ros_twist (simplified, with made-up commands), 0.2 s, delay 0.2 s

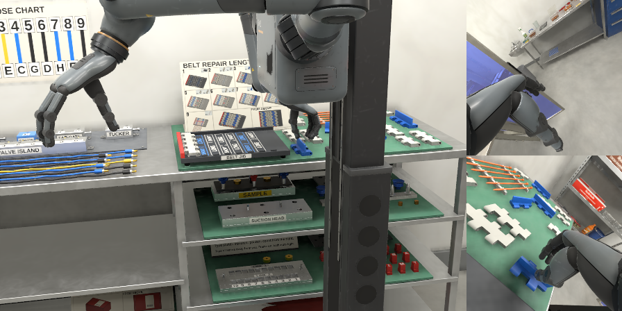R -81 -415 72, 1 -1 -100, -99 -13 -1, 22, tips 17 28 124, 25 66 124, 6 66 125, -14 67 121. L 542 404 352, 0 0 -100, -92 -39 0, 96, tips 17 13 122, 29 -106 123, 6 -107 125, -18 -107 121. Base. Camera 412 1363 598, -13 -94 -31, -99 15 -3

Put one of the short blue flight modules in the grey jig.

right_twist: {linear: {x: 0.005, y: 0.002, z: -0.058}, angular: {x: 0.00, y: 0.00, z: 0.00}}
right_gripper: {position: 0.017}
right_thumb: {thumb_x: 0.000, thumb_y: -0.003, thumb_z: 0.000}
right_index: {index_x: 0.000, index_y: 0.004, index_z: -0.004}
right_middle: {middle_x: 0.000, middle_y: 0.011, middle_z: 0.000}
right_ring: {ring_x: 0.000, ring_y: -0.010, ring_z: 0.000}
left_twist: {linear: {x: 0.000, y: 0.000, z: 0.000}, angular: {x: 0.00, y: 0.00, z: 0.00}}
left_gripper: {position: 0.096}
left_thumb: {thumb_x: 0.000, thumb_y: 0.000, thumb_z: 0.000}
left_index: {index_x: 0.000, index_y: 0.000, index_z: 0.000}
left_middle: {middle_x: 0.000, middle_y: 0.000, middle_z: 0.000}
left_ring: {ring_x: 0.000, ring_y: 0.000, ring_z: 0.000}
cmd_vel: {linear: {x: 0.000, y: 0.000}, angular: {z: 0.00}}
